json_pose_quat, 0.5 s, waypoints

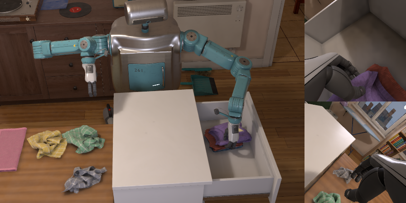R 408 -260 342, 0 0 -100, 100 0 0, 30, tips 15 25 124, 21 69 125, 4 69 125. L 540 380 86, -35 -17 -92, -92 -15 37, 23, tips 15 -27 124, 21 -65 125, 4 -64 126. Base. Camera 1986 -29 1600, -76 2 -65, 5 100 -2
{"right": {"position": [0.408, -0.260, 0.342], "rotation": [0.000, 0.707, 0.708, -0.001], "gripper": 0.030, "thumb": [0.015, 0.025, 0.124], "index": [0.021, 0.069, 0.125], "middle": [0.004, 0.069, 0.125]}, "left": {"position": [0.540, 0.380, 0.086], "rotation": [0.179, 0.754, -0.627, -0.082], "gripper": 0.023, "thumb": [0.015, -0.027, 0.124], "index": [0.021, -0.065, 0.125], "middle": [0.004, -0.064, 0.126]}, "base": [0.000, 0.000, 0.000]}

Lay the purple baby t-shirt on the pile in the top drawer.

{"right": {"gripper": 0.029, "index": [0.021, 0.069, 0.126], "middle": [0.004, 0.069, 0.126]}, "left": {"position": [0.533, 0.378, 0.085], "rotation": [0.183, 0.756, -0.623, -0.084], "gripper": 0.006, "thumb": [0.015, -0.035, 0.124], "index": [0.021, -0.056, 0.125], "middle": [0.004, -0.053, 0.125]}}
